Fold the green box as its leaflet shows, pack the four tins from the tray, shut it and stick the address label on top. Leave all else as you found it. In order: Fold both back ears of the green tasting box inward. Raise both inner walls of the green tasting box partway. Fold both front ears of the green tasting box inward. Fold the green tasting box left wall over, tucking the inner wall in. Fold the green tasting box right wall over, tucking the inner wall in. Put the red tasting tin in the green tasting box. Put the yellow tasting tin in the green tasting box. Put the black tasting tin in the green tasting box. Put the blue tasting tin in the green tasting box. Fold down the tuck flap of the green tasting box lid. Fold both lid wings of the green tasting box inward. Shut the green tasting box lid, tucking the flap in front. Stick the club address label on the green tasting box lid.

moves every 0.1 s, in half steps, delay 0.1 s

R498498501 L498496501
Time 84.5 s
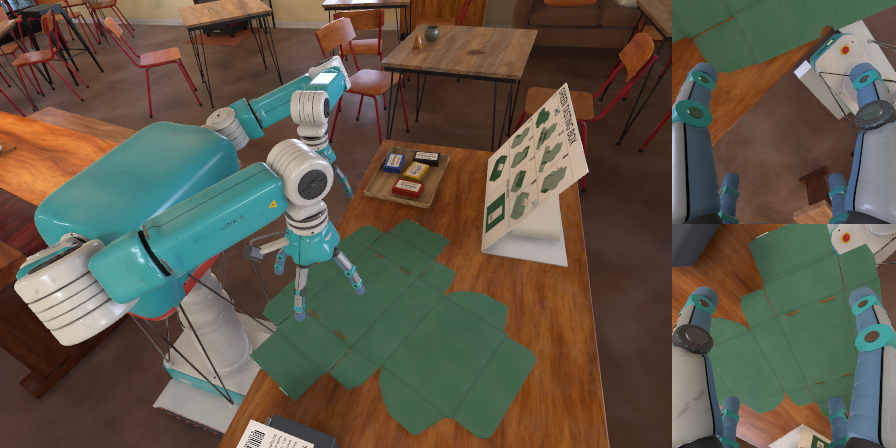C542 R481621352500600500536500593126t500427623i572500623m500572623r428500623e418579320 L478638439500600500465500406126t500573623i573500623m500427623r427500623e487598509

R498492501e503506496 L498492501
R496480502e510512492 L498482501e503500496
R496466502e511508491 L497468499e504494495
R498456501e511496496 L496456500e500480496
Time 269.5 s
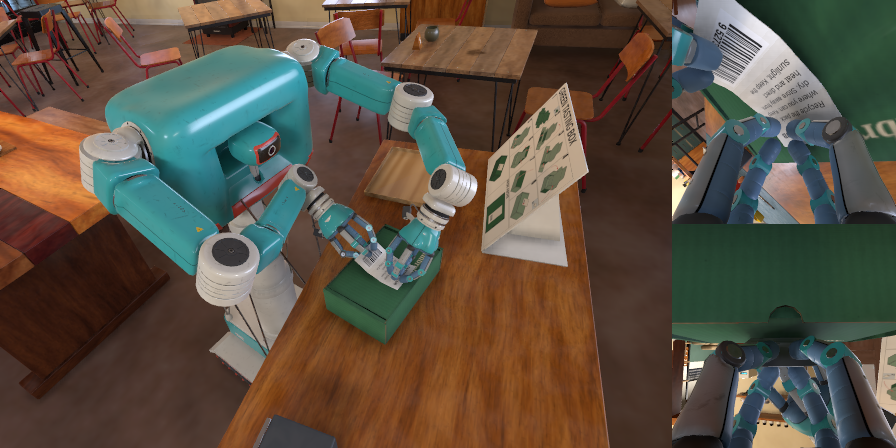C542 R503652397568556453573440534015t500485623i515500623m500514623r485500623e445613354 L519654383449581469540553574012t500512621i513500623m500487623r486500624e536604470

R483492511
R477490517 Lt500528508
R483492514 Lr482500505
hold
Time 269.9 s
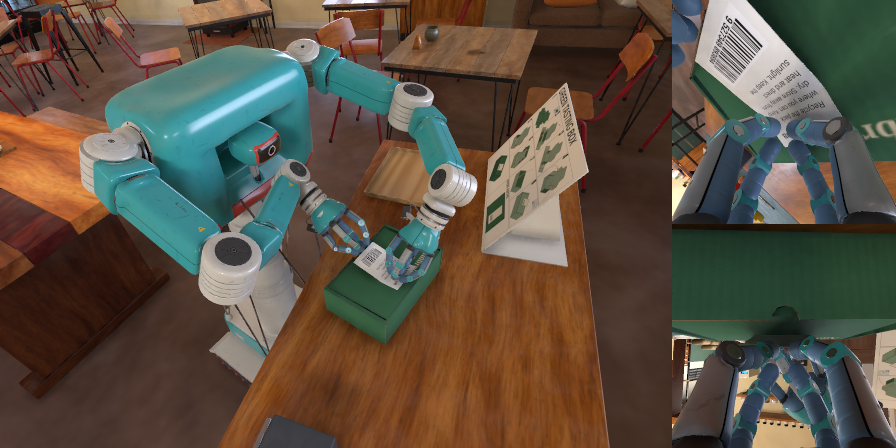C542 R499650400568556453573440534015t500485623i515500623m500514623r485500623e445613356 L519654383449581470540553574012t500512621i513500623m500487623r486500623e536604470

R500498500 Lt500527508
hold
Lr483500505
hold
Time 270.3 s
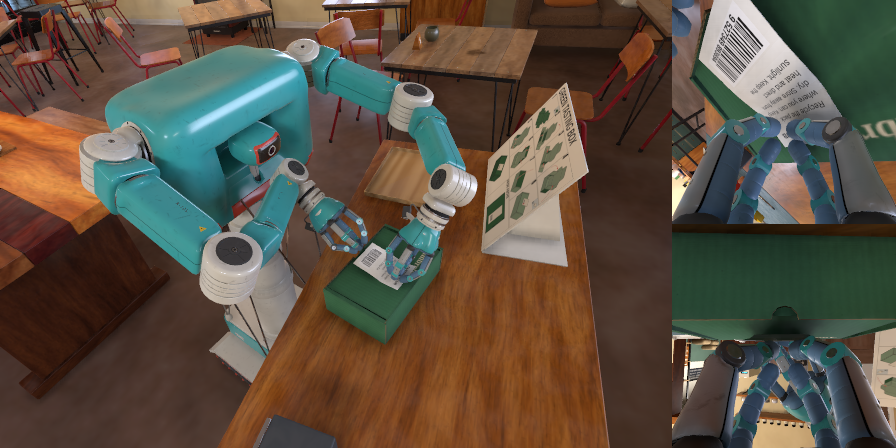C542 R498650400568556453573440534015t500485623i515500623m500514623r485500623e445614356 L519654383449581470540553574012t500512621i513500623m500487623r486500624e536604470

Lt500526508
R504500498
R505500497 Lr484500505
hold
Lt500525508
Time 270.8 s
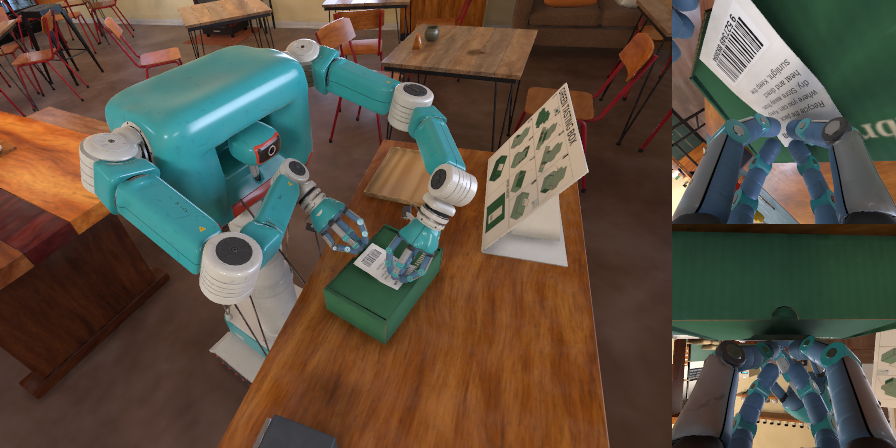C542 R499650400568556453573440534015t500485623i515500623m500514623r485500623e445614356 L519653383449581470540553574012t500512622i513500623m500487623r486500624e536604470

hold
R493492492 L499524507
R470474471 L499512507r485500504
R456458445501500502500e462468443 L498498508t500524507
R463460425505500504500e443458426 L494490510r488500503
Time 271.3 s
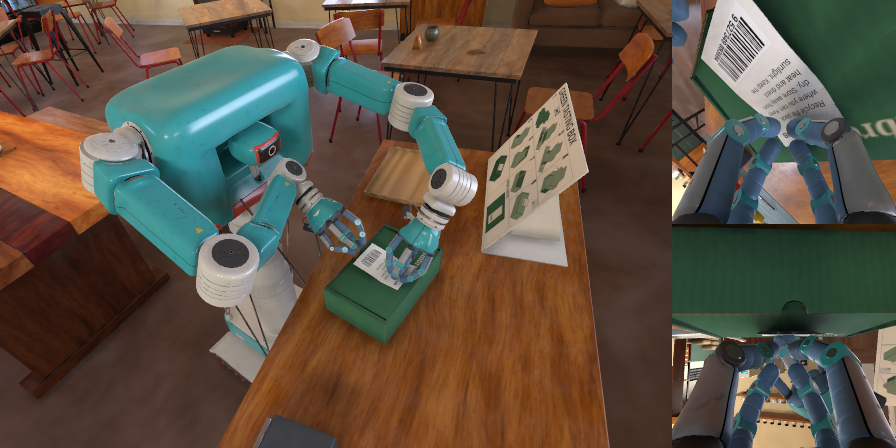C542 R496648397568556453573440534015t500485623i515500623m500514623r485500623e443613353 L519653383449581470540553575013t500513623i513500623m500487623r483500625e536604470

R478470414508500507500e427458422 L486488517r495500501e512488514
R485474408510500510500 L470494528t500514503r510500497
R486474405510498510500 L460504536t500508502r513500496
R487476407510498510500 L470518528t500503501r512500496
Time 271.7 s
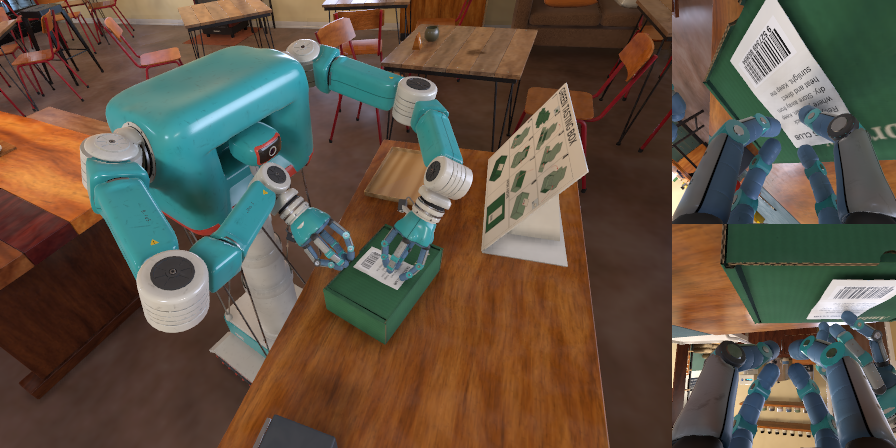C542 R490641379565562456576442531015t500485623i515500623m500514623r485500623e428603336 L516650386450581471541552575027t500527628i513500623m500487623r475500627e538602473

R487476407510500510500 L482526517t500501501
R487476407510500510500 L489528509t500502501r503500499
R489478417509498509500e423452476 L491528505t500504501
R494486453507498505500e457470489 L494524501t500506502
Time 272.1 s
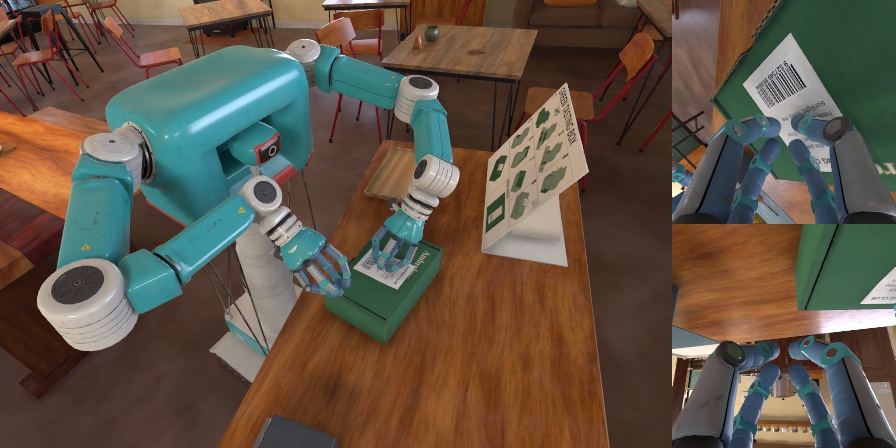C542 R487636358560570462580447527015t500485623i515500623m500514623r485500623e407594326 L512653390450582471541552575016t500516624i513500623m500487623r486500623e540603477

L494514501t500508503
L496498500
L492484502t500510505
L485476510t500509504
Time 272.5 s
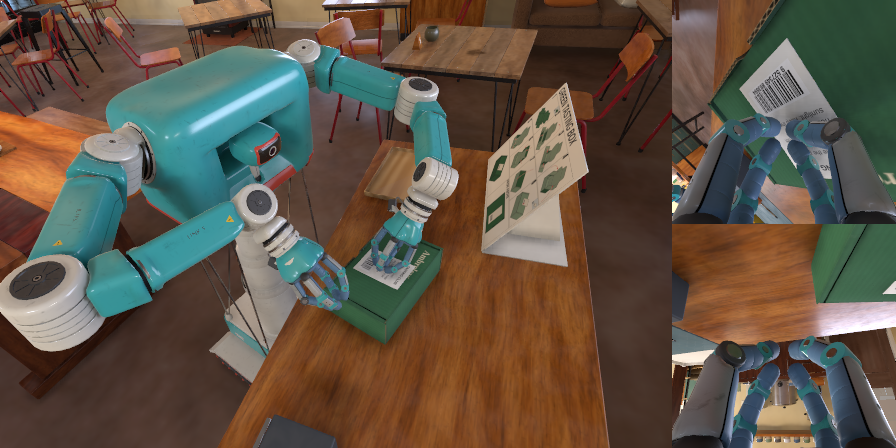C542 R487635352558573465581448526015t500485623i515500623m500514623r485500623e402590324 L512654390450582471540552575012t500513622i513500623m500487623r486500623e540604477

L480474518
L471484525t500496499e512488521
L463500528t500493497e510496522
L475518521e504510516
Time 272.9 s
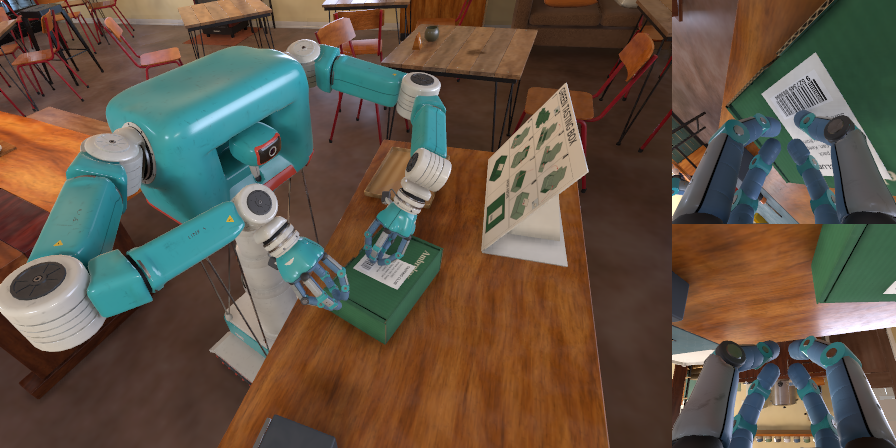C542 R487635352559573465581448526015t500485623i515500623m500514623r485500623e402590324 L507650393450582471541551576020t500520626i513500623m500487623r486500623e542601480

R498498501 L488528511e499516507
L496524505
L496516502t500499500
Lt500502502
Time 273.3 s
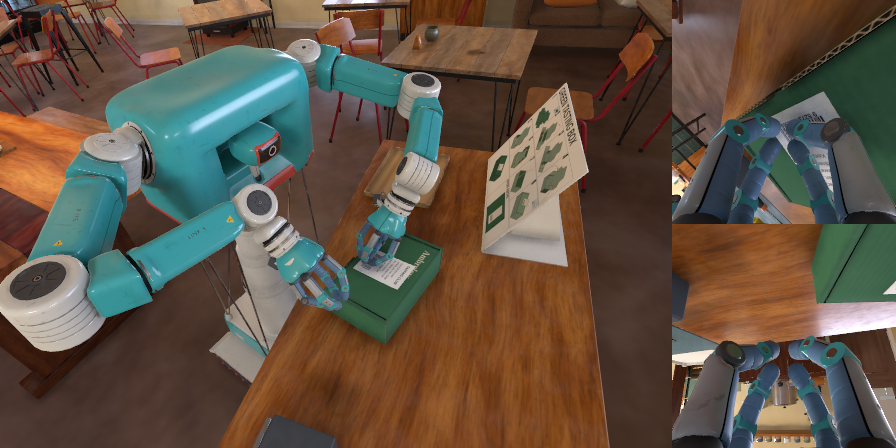C542 R487635352558573464581448526015t500485623i515500623m500514623r485500623e402589324 L504654396450581471540552576011t500511622i513500623m500487623r486500623e542603482

Lt500504503
Lt500506503
Lt500507503
Lt500508504r498500502
Lt500509504
R498498501 Lt500510504r497500502
R496498502 Lt500511504
Lt500512505r496500502
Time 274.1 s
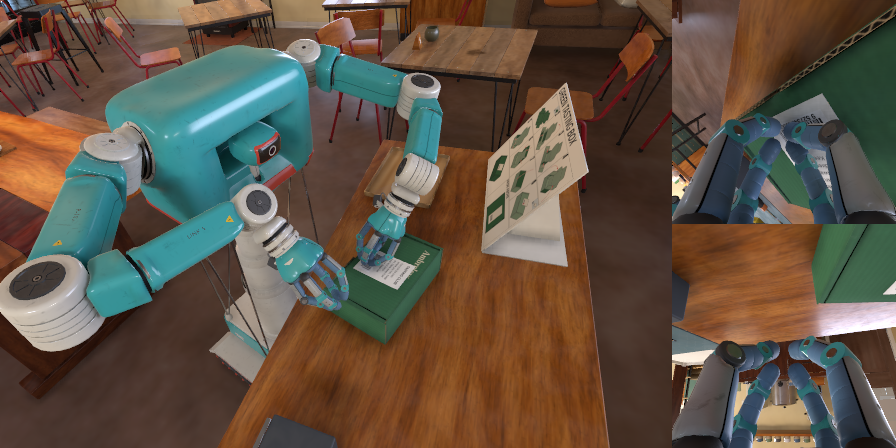C542 R486635352559573464581448526015t500485623i515500623m500514623r485500623e402590324 L504655396450581471540552575009t500509621i513500623m500487623r489500623e542604482

Lt500512505
Lt500513505r495500502
Lt500514506
L498510501r495500502
L499514503t500515506r495500502
L499516503t500516506r495500502
L499518503r494500502
L498506501t500517506
L498486501t500518507
